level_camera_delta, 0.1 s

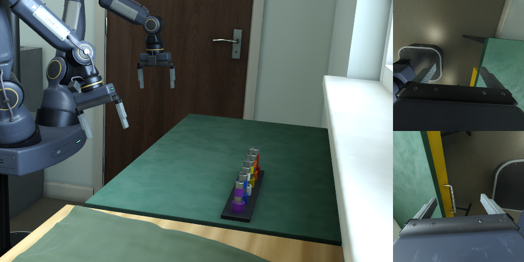R -236 371 1402, 36 93 -8, -91 37 21, 108. L -130 314 1883, 10 100 -2, 97 -10 -22, 110. Base. Camera 1206, 2 25 97, 100 -6 0

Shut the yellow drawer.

R495493494501500502500 L500500500500500500499 B500500500
